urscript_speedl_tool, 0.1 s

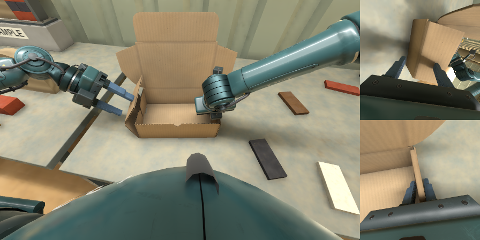R 117 384 356, 16 84 51, 98 -19 1, 21. L -173 315 315, 75 66 2, 66 -75 1, 72. Base. Head 6 51. Camera 1257, 0 78 63, 100 0 0

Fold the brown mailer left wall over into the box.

speedl(in_tool([0.000, 0.000, 0.000, 0.00, 0.00, 0.00]), a=5) # right
rq_move(212) # right
speedl(in_tool([0.019, 0.071, 0.102, 0.34, 0.38, 0.04]), a=5) # left
rq_move(87) # left
set_base([0.000, 0.000, 0.00])
set_head([0.00, 0.00])
